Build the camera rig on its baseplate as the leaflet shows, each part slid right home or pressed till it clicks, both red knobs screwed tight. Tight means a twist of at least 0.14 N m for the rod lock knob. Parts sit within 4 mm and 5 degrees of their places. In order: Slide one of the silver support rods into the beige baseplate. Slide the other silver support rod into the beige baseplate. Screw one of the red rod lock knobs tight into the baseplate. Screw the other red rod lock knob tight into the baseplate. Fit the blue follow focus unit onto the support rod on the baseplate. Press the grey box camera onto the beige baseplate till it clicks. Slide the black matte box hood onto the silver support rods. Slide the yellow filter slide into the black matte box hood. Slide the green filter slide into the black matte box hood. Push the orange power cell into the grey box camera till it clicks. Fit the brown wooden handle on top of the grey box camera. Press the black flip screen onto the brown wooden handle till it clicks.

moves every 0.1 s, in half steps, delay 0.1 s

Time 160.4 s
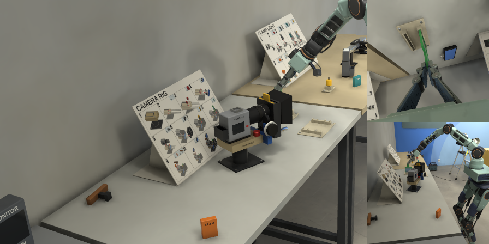C522 R579676773446577535446500416005e634582673

R495410474500504500500e489446452
R492412452500508500500
R489424433499510498500
R485432423499512498500
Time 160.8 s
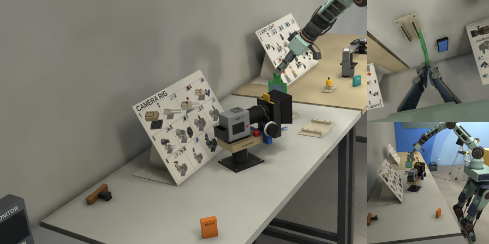C522 R578658765448577537442500418005e633571662

R483436420497514499500
R483436420497514499500
R483430425499516498500
R482422430499516498500
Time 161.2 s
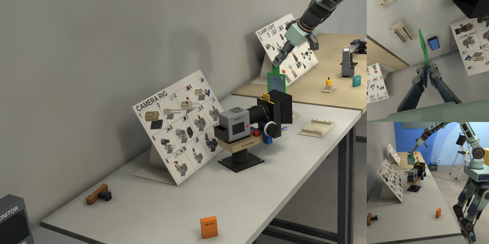C522 R574643748452577542434500425005e633556643

R480422434497516499500
R478432431498516501500
R475442420500516500500
R474452411500516500500
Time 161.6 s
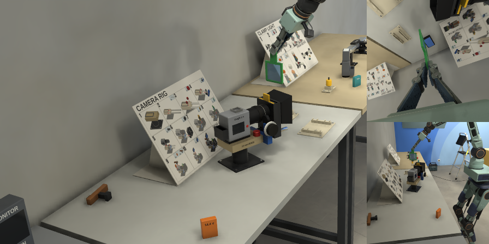C522 R570627732458577547425500434005e635548625

R474462404500516500500
R474472404500514500500
R473480402500514500500
R475500409500512500500
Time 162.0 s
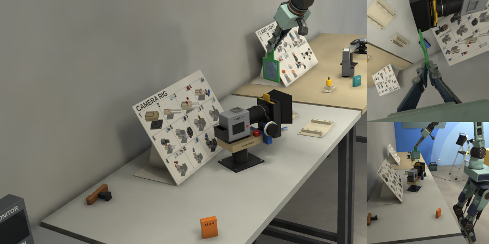C522 R565620711464577553418500443005e644543610

R479522422500510500500
R487544456
R494552484
R499536498
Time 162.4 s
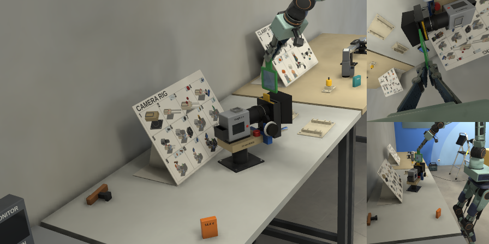C522 R561626698467577555414500448005e649542607

hold
hold
hold
hold
R499504503
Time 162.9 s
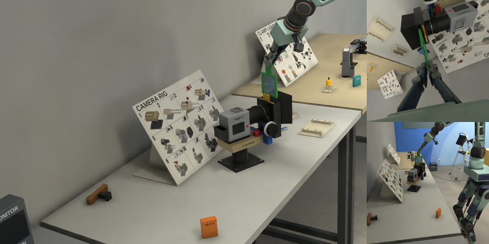C522 R561629698467577555415500448005e647542607

R499510503
R499512503
R498510501498502501500
R500510500
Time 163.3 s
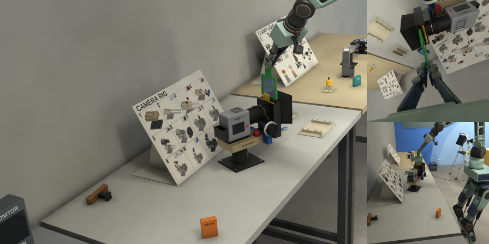C522 R561630699467577555414500448005e646543607

R500512500
R500512500
R500510500
R500510500
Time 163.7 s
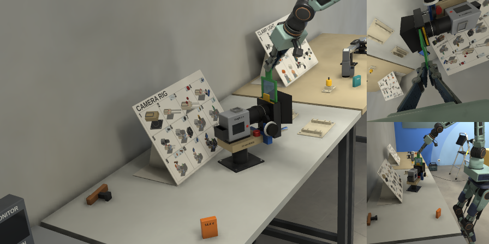C522 R561633699467577555414500449005e644543607

R500508500
hold
hold
hold
R500520500
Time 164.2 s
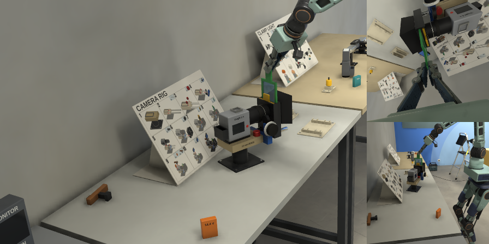C522 R561634699467577555414500449005e644543607

R500542500
R497554499
R499554498
R502552499
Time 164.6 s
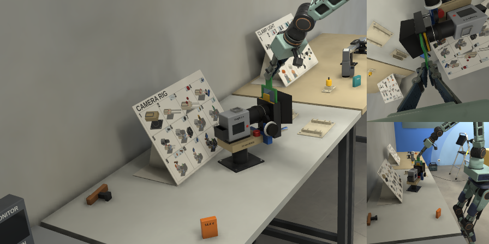C522 R561642699467577555414500449005e639544608

R500544500
R500530500
R500518500
R502508499
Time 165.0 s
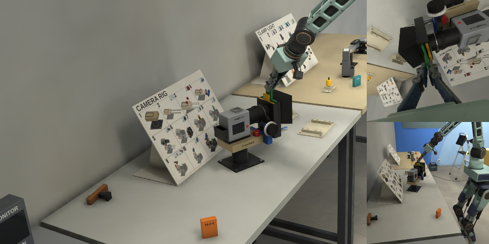C522 R561651699467577555414500449005e632546608

hold
R500504500500500500500
hold
hold
R500500500
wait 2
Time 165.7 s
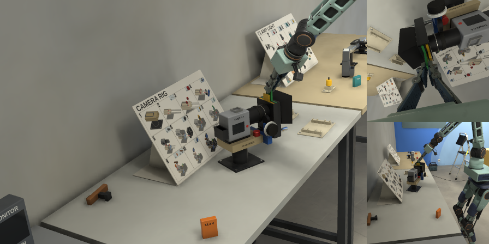C522 R561652699467577555414499449005e632546608

hold
R500500500500500500512
hold
hold
hold
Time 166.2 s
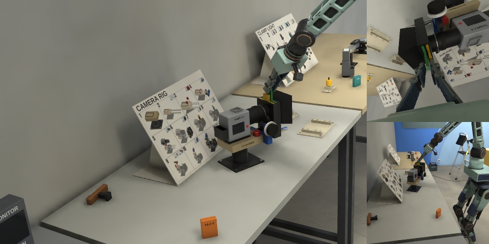C522 R561652699467577555414499449018e632546608

hold
hold
hold
R507482486
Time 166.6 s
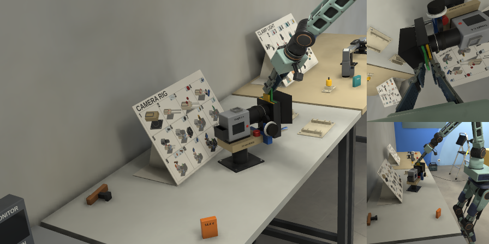C522 R561652699467577555414499449018e632546608

R519464468497500499500
R531458443489500498500
R538468427479504495500
R536500418472506490500
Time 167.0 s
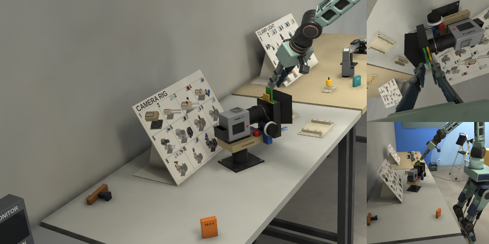C522 R566645690468580551414497449018e643543606

R531530417466506489500
R528544419465506487500
R528546426465506487500
R525546430465506487500
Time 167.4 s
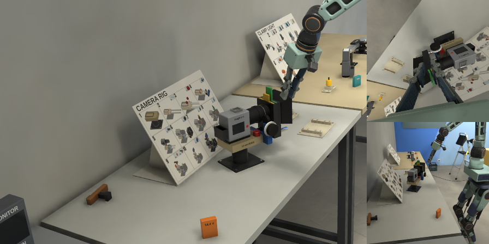C522 R573651672477592532411493455018e651542606

R524544431464508486500
R524542431466508485500
R524542431466508485500
R525542433467508486500
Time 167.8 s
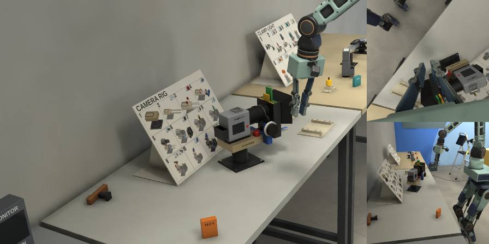C522 R578661657488599508408492462018e645543606

R525542433467508486500
R527542429467508483500
R526544427469506482500
R529548421469506482500
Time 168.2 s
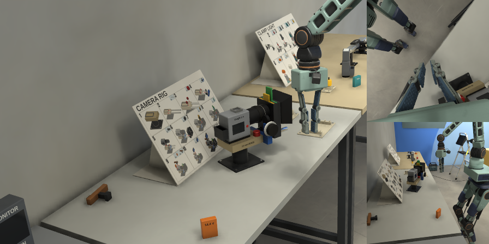C522 R584670642499599484405494469018e636545607

R530548422470508484500e443520502
R524538436478506488500
R517528453487502492500
R510514476492502496500
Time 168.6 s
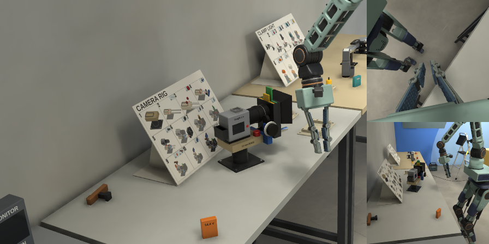C522 R589679627508594466403499474018e624549607

hold
R501500502500500500500
hold
hold
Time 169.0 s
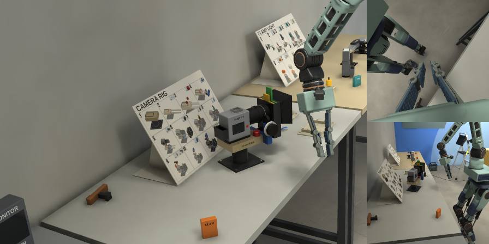C522 R590680625509593464403500474018e623549607

B501502500
B503505500
B506509500
B508513500
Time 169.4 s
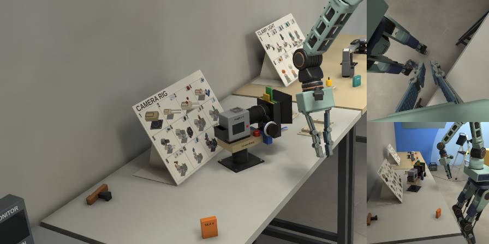C522 R589680624509593464403500474018e622549607

B510516500
B512519500
B515522500
B517526500
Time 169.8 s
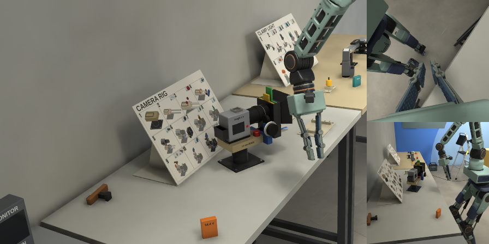C522 R581680620509593464403500474018e615549604

B518528500
B519531500
B520532499
B522534499
